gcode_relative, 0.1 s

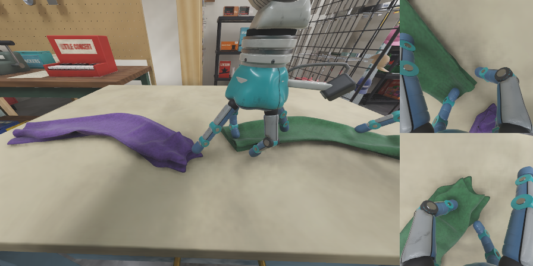R 327 -383 136, 1 0 -100, -79 61 -1, 40, tips 0 -27 123, 91 0 113, 0 26 123, -91 0 113. L 359 -81 133, 0 0 -100, -94 -34 0, 39, tips 0 27 123, 92 0 112, 0 -26 123, -92 0 113. Base. Head 0 34. Camera 166 0 283, 82 0 -57, 0 -100 0

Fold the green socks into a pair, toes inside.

T1 G91 G1 X0.0 Y0.0 Z0.0 A0.0 B0.0 C0.0 S44.5
T2 G91 G1 X0.0 Y0.0 Z0.0 A0.0 B0.0 C0.0 S44.3
T2 M100 (ring) -0.2 0.0 -1.1
